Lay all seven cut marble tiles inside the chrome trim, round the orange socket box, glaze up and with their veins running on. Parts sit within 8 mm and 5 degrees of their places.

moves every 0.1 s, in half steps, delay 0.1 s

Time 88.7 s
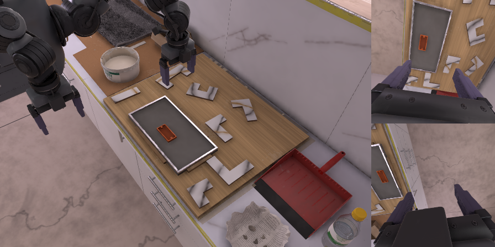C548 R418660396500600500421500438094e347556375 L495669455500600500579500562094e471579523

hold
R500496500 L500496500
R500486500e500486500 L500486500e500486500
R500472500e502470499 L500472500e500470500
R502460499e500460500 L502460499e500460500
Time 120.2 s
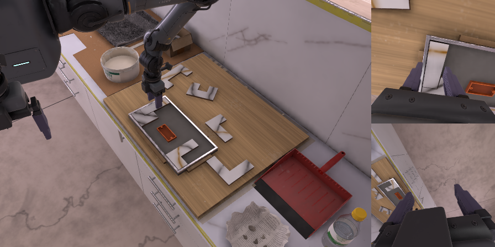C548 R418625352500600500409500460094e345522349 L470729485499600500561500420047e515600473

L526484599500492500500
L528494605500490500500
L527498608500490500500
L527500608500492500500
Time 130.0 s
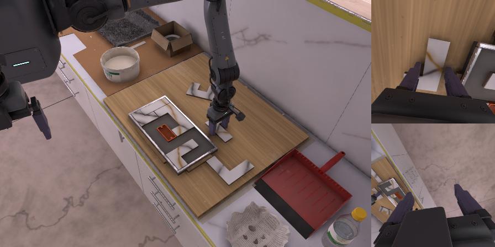C548 R418625352500600500409500460094e345522349 L534737454500600500420500440054e518595468

hold
hold
hold
hold
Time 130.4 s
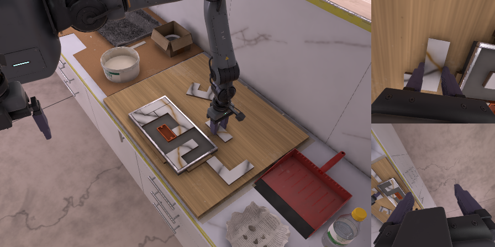C548 R418625352500600500409500460094e345522349 L534737454500600500420500441039e518595468

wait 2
L500478500
L496456498501496502500
L484440492503478500500
L464440482500460500500
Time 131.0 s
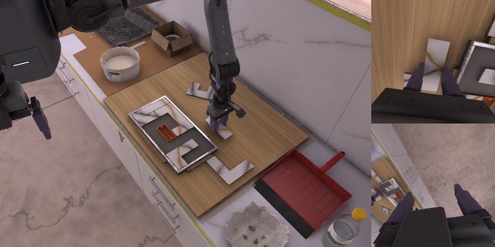C548 R418625352500600500409500460094e345522349 L533731454500600500422500438039e518590467

L446460476500442500500
L435482472500430500500
L427494468500426500500
L429498466500426500500
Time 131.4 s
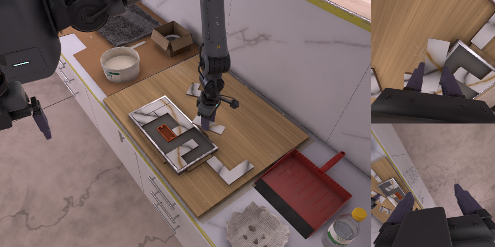C548 R418625352500600500409500460094e345522349 L521723448500600500458500409039e517581467

L430500468500426500500
L430500468500426500500
L428502469501424502500
L431504470500426500500
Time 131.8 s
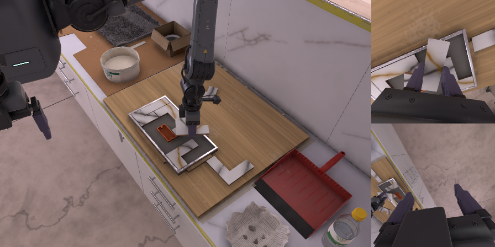C548 R418625352500600500409500460094e345522349 L505723441500600500513500401039e517583468

L438510472500434500500
L447518477501444502500
L468526484501464502500
L487530493500484500500
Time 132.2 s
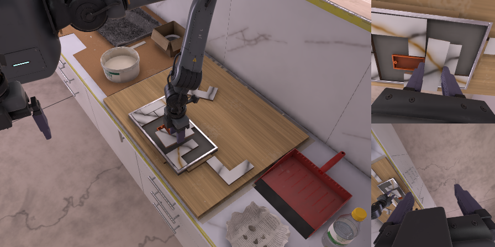C548 R418625352500600500409500460094e345522349 L492726435499600501556501417039e517591468

L497518500
L498504501
hold
hold
L500506497
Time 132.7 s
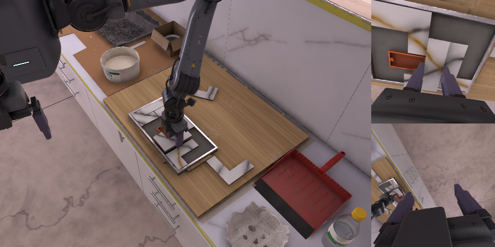C548 R418625352500600500409500460094e345522349 L492730435500600501559501420039e517596468

L500510497
L499512498
L500512500
L500508500
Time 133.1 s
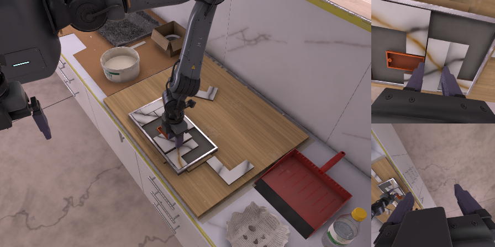C548 R418625352500600500409500460094e345522349 L491732434500600501559501419039e517598468

L500504500
hold
hold
hold
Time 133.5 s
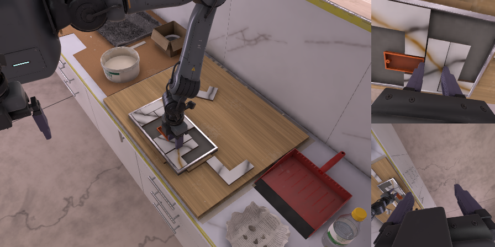C548 R418625352500600500409500460094e345522349 L491733434500600501559501419039e517600468

L500500500500498500510
L500500500500498500508
hold
hold
hold
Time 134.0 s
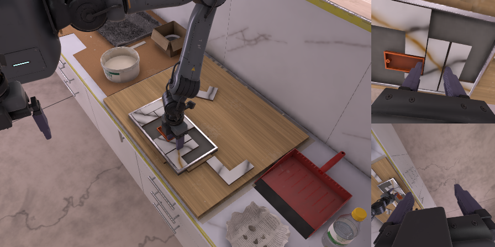C548 R418625352500600500409500460094e345522349 L491733434500600500560501420049e517600468

hold
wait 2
L505482496
L515466491500500500507
L549466475
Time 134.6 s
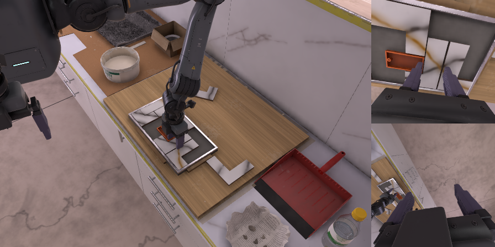C548 R418625352500600500409500460094e345522349 L492731434500600501560501420047e517598468

L578476457
L598486447
L603496444
L603500444
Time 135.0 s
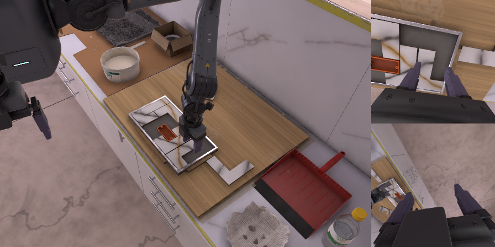C548 R418625352500600500409500460094e345522349 L510726424500600500560501420054e518595468

L604500442
L606500444
L601502445
L591508450499498498500
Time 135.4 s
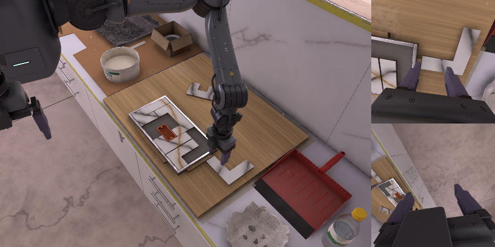C548 R418625352500600500409500460094e345522349 L533726412499600500560501420054e518604465

L577514459
L549520475
L525522486
L509516495502500499500
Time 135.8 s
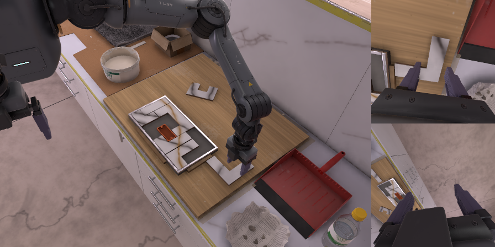C548 R418625352500600500409500460094e345522349 L547729404499600500561500420054e518616458

L503506500
hold
hold
L500518500
L500534500
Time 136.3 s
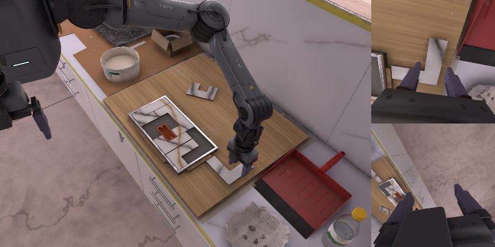C548 R418625352500600500409500460094e345522349 L548731404500600500561500420054e518619456

L497530500e499514488
L500518500
hold
L500502500
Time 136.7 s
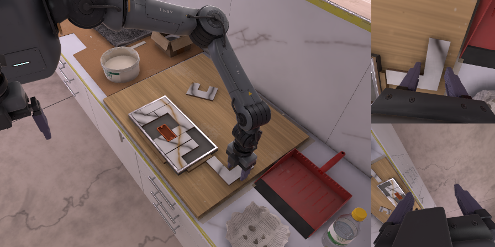C548 R418625352500600500409500460094e345522349 L548737404500600500561500420054e517622454

hold
L500500500
L500500500500500500475
hold
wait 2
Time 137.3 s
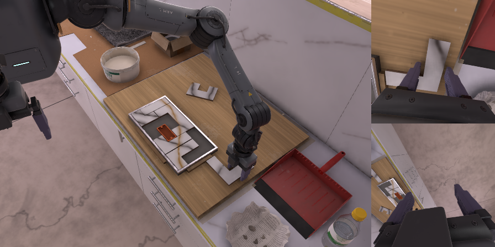C548 R418625352500600500409500460094e345522349 L548737404500600500561500420054e517622454

hold
hold
hold
hold
L500478500
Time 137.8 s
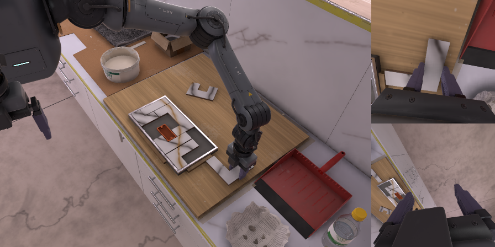C548 R418625352500600500409500460094e345522349 L548737404500600500561500420039e517622454

L497456502500496500500
L488440517500480500500
L472438532500460500500
L460458546500442500500
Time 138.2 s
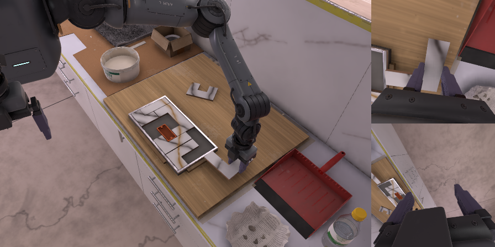C548 R418625352500600500409500460094e345522349 L545727407501600500569500428039e518615458

L450482553498432501500
L445496557500426503500
L445498557500426503500
L448498557500426500500
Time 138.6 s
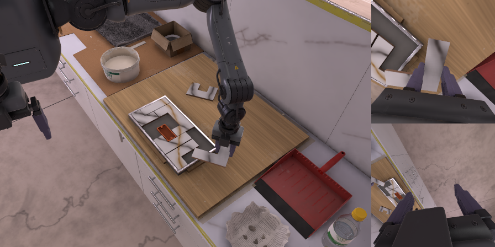C548 R418625352500600500409500460094e345522349 L535723418500600500596500472039e518600466

L448500557500426500500
L445502557498424501500
L447502556498426501500
L453508551501434502500
